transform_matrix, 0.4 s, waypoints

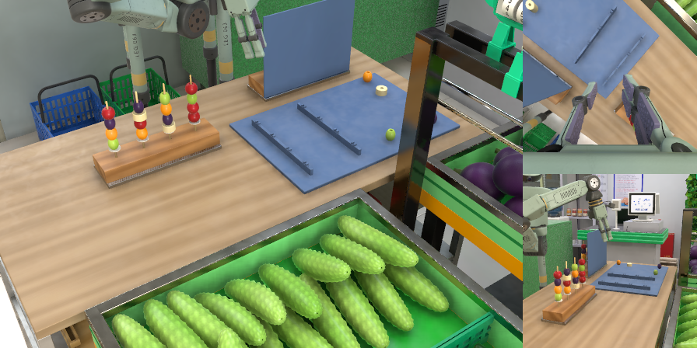R 601 113 256, 16 23 -96, 83 -55 0, 42. Base. Camera 1928 -240 934, -76 21 -61, 27 96 -1
matrix: 0.530 0.833 0.156 0.601 0.800 -0.553 0.235 0.113 0.282 0.000 -0.960 0.256; gripper: 0.042
base: 0.000 0.000 0.000

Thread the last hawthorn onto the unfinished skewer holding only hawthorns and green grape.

matrix: 0.530 0.833 0.162 0.603 0.797 -0.554 0.241 0.155 0.290 0.001 -0.957 0.256
